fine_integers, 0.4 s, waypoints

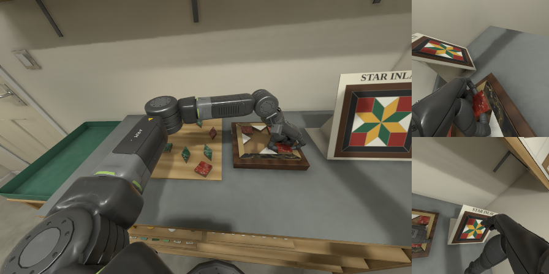R 599 -117 1229, 0 0 -100, 100 0 0, 96, tips 15 -12 123, 21 106 124, 4 106 125, -13 107 122, -28 104 102. L 582 50 878, 0 0 -100, -49 87 0, 27, tips 17 -18 107, 16 -77 108, 6 -45 62, -10 -42 56, -22 -42 51. Base. Head 36 35. Camera 137 52 1289, 57 48 -66, 58 -81 -8
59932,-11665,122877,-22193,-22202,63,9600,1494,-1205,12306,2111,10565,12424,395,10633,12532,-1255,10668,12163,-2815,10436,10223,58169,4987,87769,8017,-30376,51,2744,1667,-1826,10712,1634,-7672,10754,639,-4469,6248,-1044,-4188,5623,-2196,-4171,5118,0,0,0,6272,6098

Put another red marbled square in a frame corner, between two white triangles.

59882,-11613,122835,-22209,-22206,22,9600,1492,-1200,12307,2113,10562,12425,393,10631,12533,-1256,10666,12164,-2816,10434,10224,58123,4708,87569,8147,-30338,14,2967,1547,-1652,10721,1625,-7758,10838,640,-4471,6239,-973,-4126,5672,-2136,-4097,5136,-2,2,3,6272,6098
